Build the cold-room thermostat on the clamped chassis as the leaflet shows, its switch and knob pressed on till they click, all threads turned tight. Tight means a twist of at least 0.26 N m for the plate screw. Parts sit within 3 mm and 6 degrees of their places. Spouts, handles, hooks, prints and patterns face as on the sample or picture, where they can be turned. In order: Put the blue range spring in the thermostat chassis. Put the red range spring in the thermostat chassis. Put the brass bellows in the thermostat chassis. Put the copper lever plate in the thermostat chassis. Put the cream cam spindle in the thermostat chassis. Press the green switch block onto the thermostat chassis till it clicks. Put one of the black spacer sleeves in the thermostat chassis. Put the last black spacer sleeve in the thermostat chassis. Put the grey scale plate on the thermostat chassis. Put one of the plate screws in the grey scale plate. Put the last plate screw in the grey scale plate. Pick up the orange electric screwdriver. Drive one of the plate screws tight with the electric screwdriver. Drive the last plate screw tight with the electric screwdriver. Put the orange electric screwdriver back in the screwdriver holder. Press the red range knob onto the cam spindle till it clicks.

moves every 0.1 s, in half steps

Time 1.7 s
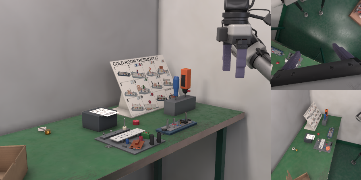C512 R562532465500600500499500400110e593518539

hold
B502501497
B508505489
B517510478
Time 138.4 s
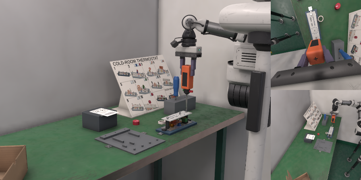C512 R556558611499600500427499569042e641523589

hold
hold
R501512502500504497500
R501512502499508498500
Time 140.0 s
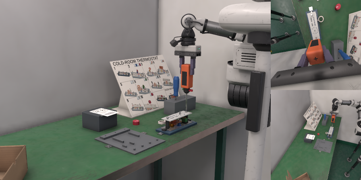C512 R555556611500600500426500568042e640522589

R497474497
R485476484
R468484467500502500500
R449490447e461486516
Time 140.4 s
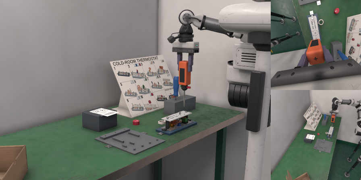C512 R551552606500600500427500568042e638520590

R434490432500504500500e446492529
R425490424
R427492423499502498500
R438498434500502500500e440480515
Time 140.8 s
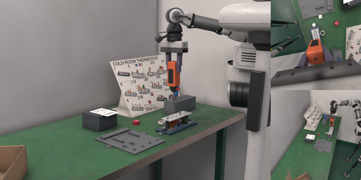C512 R536551591501600500428500569042e626516594

R454504450500502500500e448508525
R473512473e468520524
R487518487
R497512497
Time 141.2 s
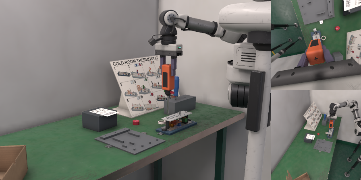C512 R531554586500600500429500570042e618517598

hold
hold
R500498500
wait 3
R500506500
R499512498
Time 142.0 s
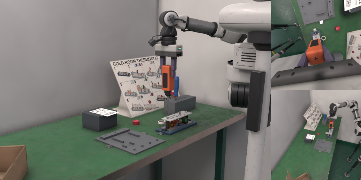C512 R531554586500600500428500570042e618518599

R499514498
R500512500
R500510500
R500512500
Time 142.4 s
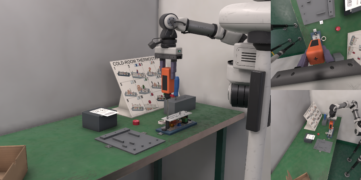C512 R531556586500600500429500570042e618519599

hold
hold
R501512502
hold
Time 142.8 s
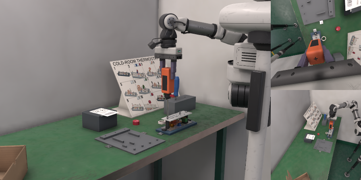C512 R531556586500600500429500570042e618519599

hold
R500512500
R500514500
hold
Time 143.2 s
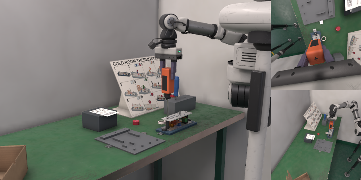C512 R531557586500600500429500570042e618519599

hold
hold
hold
hold
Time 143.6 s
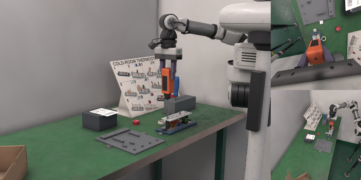C512 R531557586500600500429500570042e618519599

R501512502
hold
R500512500
R500512500
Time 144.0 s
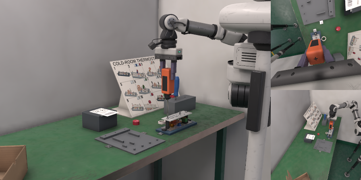C512 R531557586500600500429500570042e618519599

hold
R501512502
hold
R500512500
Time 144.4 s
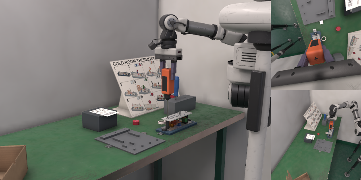C512 R531557586500600500429500570042e618519599

R500512500
R500512500
hold
hold
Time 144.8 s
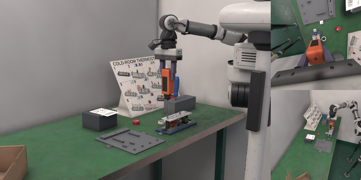C512 R531558586500600500428500569042e618519599

R501512502
hold
hold
R500512500500506500500
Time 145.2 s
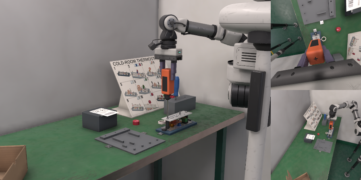C512 R531558586500600500427500568042e618520599

hold
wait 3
R501508502
R501504502
R500500500
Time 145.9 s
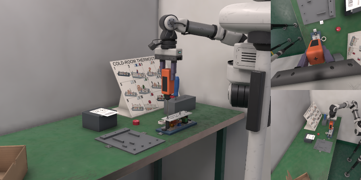C512 R531558586500600500428500569042e618520599

hold
R500498500500500500500
R501496502500496500500
R501492502500496500500
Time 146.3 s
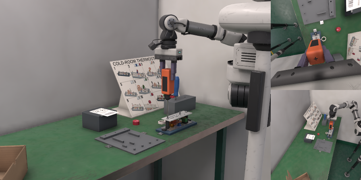C512 R531558586500600500427500568042e618520599

R500486500
R500476500
R501470502
R507466512
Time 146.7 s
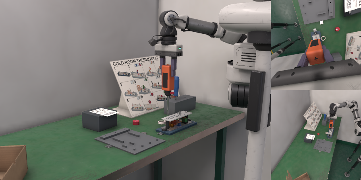C512 R531553586500600500426500568042e618518599

R516466526
R533476550
R548488574
R558498590
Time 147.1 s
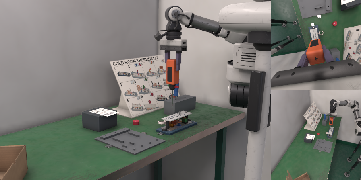C512 R538549598500600500426500568042e623520598

R562498594500502500500
R563498596e548506479
R563498596e544488472
R563496596e533494478
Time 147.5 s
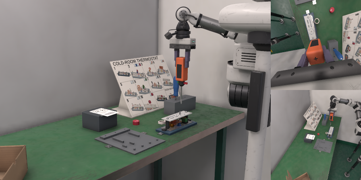C512 R551549618500600500427500568042e632523595

R561496597500502500500e524510491
R560498598e515498490
R561498597e511484486
R561496597e504488492
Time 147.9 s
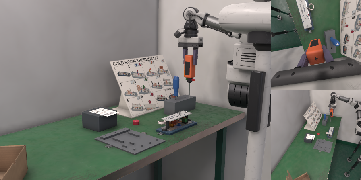C512 R564548637500600500428500569042e636522592

R557496598
R541498604
R519498609500502500500
R489498607
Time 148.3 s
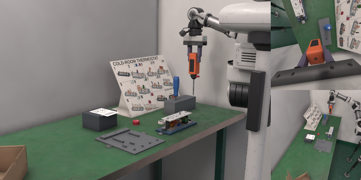C512 R572548659500600499428501570042e631523596

R467500599
R460508577
R465514555
R480518529
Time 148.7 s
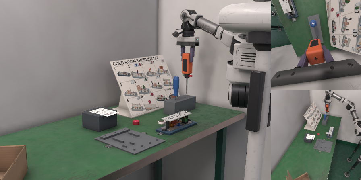C512 R566550673500600499428501570042e614524603

R489516512
R497518503
R497520500
R500518500
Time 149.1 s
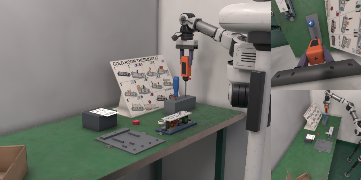C512 R565554674500600500428500570042e613526604

R497514500
hold
R499502498
R500498500
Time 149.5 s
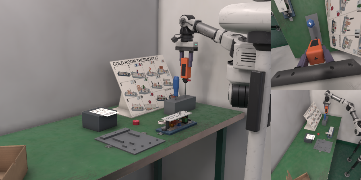C512 R565556674500600500428500570042e614527604

hold
R500498500
R500508500
R500520500
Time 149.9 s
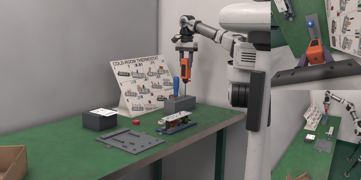C512 R565557674500600500428500570042e614528604

R500538500
R502550499
R502550499
R502540499
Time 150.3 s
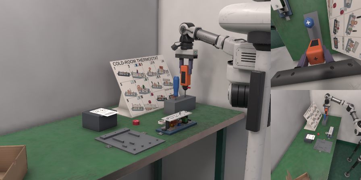C512 R565567674500600500428500570042e618532605

R500526500
R500516500
hold
R500502500
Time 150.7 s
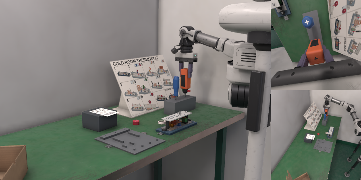C512 R565571674500600500428500570042e619534605

hold
hold
R500500500500500500516
hold
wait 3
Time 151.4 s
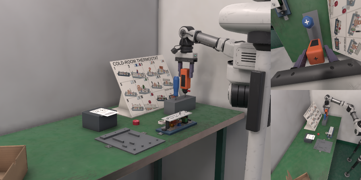C512 R565571674500600500428500570058e619534605

hold
hold
hold
R500488500
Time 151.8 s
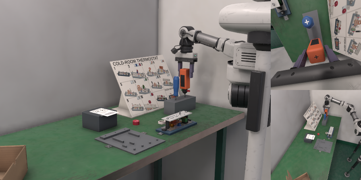C512 R565570674500600500428500570058e619534605

R500472500
R500450500
R500436500
R499432498
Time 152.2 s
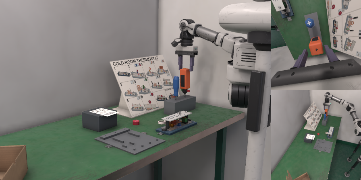C512 R565560674500600500428500570058e616530604

R495442494500500500484
R480468482
R463498468
R447526451
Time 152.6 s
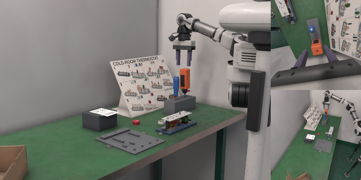C512 R560555669500600500428500570048e614526604

R436540441500498500500
R428546435
R426550431
R426552431
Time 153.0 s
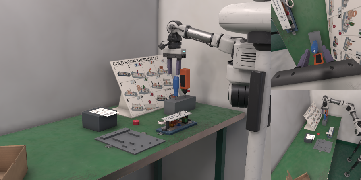C512 R545565656500600500428500569042e616530604

R428554435
R428554435
R428556435
R428556435500498500500
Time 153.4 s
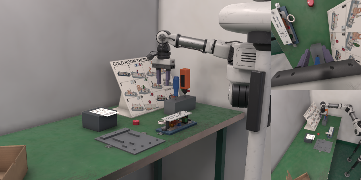C512 R530576643500600500427500569042e613534606

R428558435
R428558435
R428556435
R428556435
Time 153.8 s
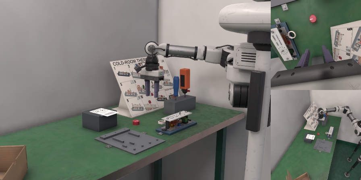C512 R515588629500600500427500568042e605538609

R428556435500498500500
R430556436
R432556439
R444556450
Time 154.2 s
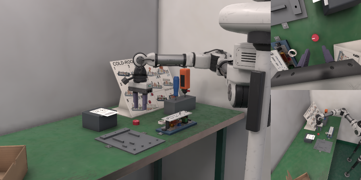C512 R501600616500600500426500568042e593543611

R461554465
R482544481
R494530492
R499516498
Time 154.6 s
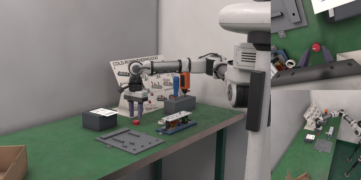C512 R497608613500600500426500568042e588547611

hold
hold
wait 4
R500506503
R501514504
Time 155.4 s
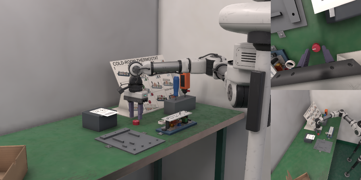C512 R497609613500600500426500568042e588547611

R503522503
R501526502
R500524500
R500518500
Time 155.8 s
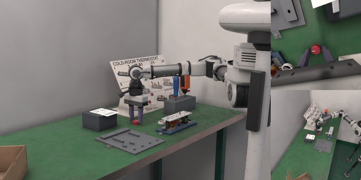C512 R497614613500600500426500568042e588550612

R500508500
hold
hold
R500500500500500500460
R500500500500500500460
R500500500500500500460
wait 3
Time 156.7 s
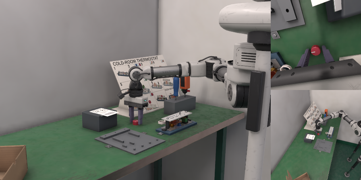C512 R497615614500600500426500568042e588550612

hold
R500500500500500500465
hold
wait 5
R500488500
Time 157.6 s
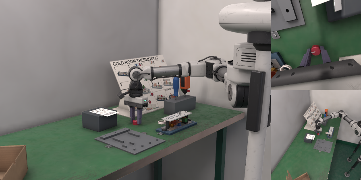C512 R497615613500600500426500568031e588550612

R503474500
R517464496
R535464492
R562462488
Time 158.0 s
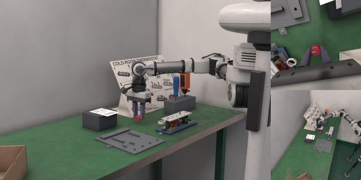C512 R502608612500600501426499568031e592547611

R584460483499502498500
R600460480
R604460479500502500500
R604460479500502500500
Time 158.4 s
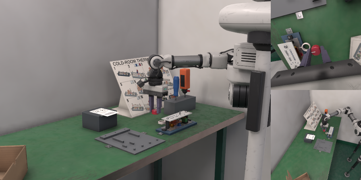C512 R522600608500600501427499568031e611542609

R603460478
R599462479499502498500
R593466481
R575478485
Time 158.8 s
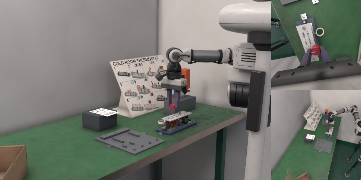C512 R542592604500600500428500569031e631538601

R555494488
R531510493
R510518497
R502516499500502500500
